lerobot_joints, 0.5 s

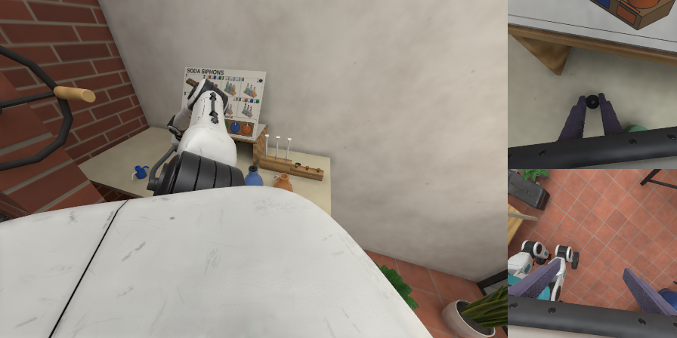R joints 18 109 14 128 -55 102 -138, 264 -352 298, 0 0 -100, 0 -100 0, 128. L joints 150 83 77 54 85 41 114, -73 896 25, 6 49 -87, 99 -13 0, 26. Torso joints 312. Base. Head 79 38. Camera 86 85 533, 15 77 -62, 98 -19 0
{"right_j1.pos": 18.0, "right_j2.pos": 108.8, "right_j3.pos": 13.9, "right_j4.pos": 128.5, "right_j5.pos": -54.9, "right_j6.pos": 102.3, "right_j7.pos": -138.3, "right_grip.pos": 100, "left_j1.pos": 149.8, "left_j2.pos": 82.6, "left_j3.pos": 77.0, "left_j4.pos": 54.5, "left_j5.pos": 85.3, "left_j6.pos": 41.1, "left_j7.pos": 114.2, "left_grip.pos": 20, "t1.pos": 311.7, "forward.pos": 0.0, "left.pos": 0.0, "turn_left.pos": 0.0, "pan.pos": 79.1, "tilt.pos": 38.3}

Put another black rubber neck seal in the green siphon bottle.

{"right_j1.pos": 18.0, "right_j2.pos": 108.7, "right_j3.pos": 13.9, "right_j4.pos": 128.5, "right_j5.pos": -55.0, "right_j6.pos": 102.3, "right_j7.pos": -138.4, "right_grip.pos": 100, "left_j1.pos": 149.2, "left_j2.pos": 68.4, "left_j3.pos": 68.5, "left_j4.pos": 72.1, "left_j5.pos": 92.0, "left_j6.pos": 56.8, "left_j7.pos": 95.6, "left_grip.pos": 13, "t1.pos": 311.7, "forward.pos": 0.3, "left.pos": 0.0, "turn_left.pos": 0.0, "pan.pos": 79.1, "tilt.pos": 38.3}
